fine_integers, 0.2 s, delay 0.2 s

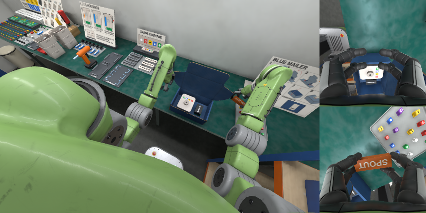R 634 -265 138, 13 -6 -99, -50 -87 -1, 64, tips 19 -32 146, 18 47 146, -18 26 145, -18 -48 146. L 519 201 152, 8 0 -100, 100 -1 8, 26, tips 18 21 130, 18 -21 131, -18 -21 131, -18 21 130. Base. Camera 91 29 723, 42 22 -88, 46 -89 0
63437,-26465,13825,30013,-8074,2246,6359,1875,-3233,14561,1842,4726,14632,-1842,2585,14452,-1842,-4794,14614,51854,20097,15180,21871,21680,880,2583,1813,2091,13046,1842,-2091,13069,-1842,-2102,13069,-1842,2064,13050,0,0,0

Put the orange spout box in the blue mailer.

54608,-26605,15134,27017,-14620,1865,4871,1875,-3291,14548,1842,2458,14425,-1842,2308,14378,-1842,-2102,14313,51891,20123,15163,21869,21679,899,2558,1815,2035,13009,1842,-2119,13082,-1842,-2132,13107,-1842,2086,13077,-9,2,-1
